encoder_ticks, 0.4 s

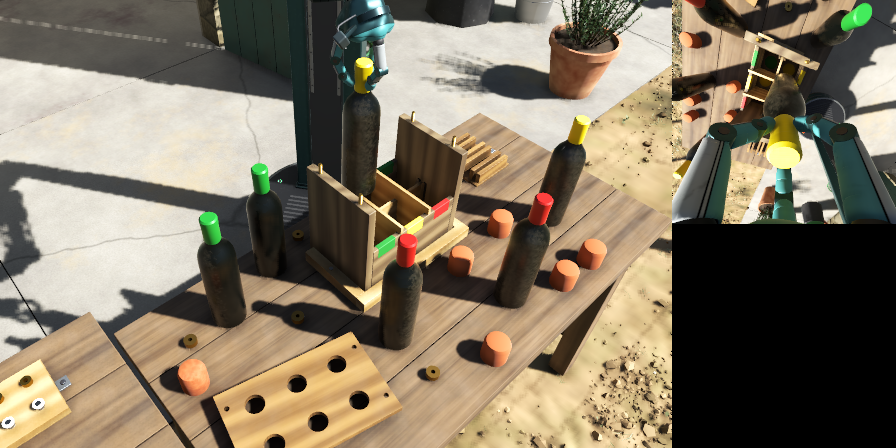R joints -20 54 80 15 -97 163, 608 229 459, -1 0 -100, -71 -70 0, 26, tips 0 -20 152, 18 11 152, -19 11 153. Torso joints 788. Base. Camera 1535 371 1037, -68 -14 -72, -20 98 0
1816,2666,2962,2224,945,3906,26,0,-20,152,18,11,152,-19,11,153,788,0,0,2048

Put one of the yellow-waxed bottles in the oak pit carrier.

1843,2667,2939,2193,980,3926,11,0,3,139,-13,-3,131,12,-7,131,789,0,0,2048
